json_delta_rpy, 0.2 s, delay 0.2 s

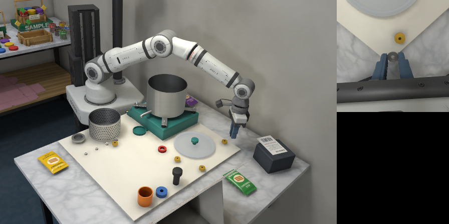R 644 383 80, 0 0 -100, -88 47 0, 20. Base. Camera 1401 -464 872, -70 46 -55, 50 86 9

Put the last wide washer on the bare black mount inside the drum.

{"arm": {"position": {"x": -44.6, "y": 10.0, "z": 13.6}, "rotation": {"roll": 0.5, "pitch": -0.4, "yaw": -8.1}, "grip": 0.14}}
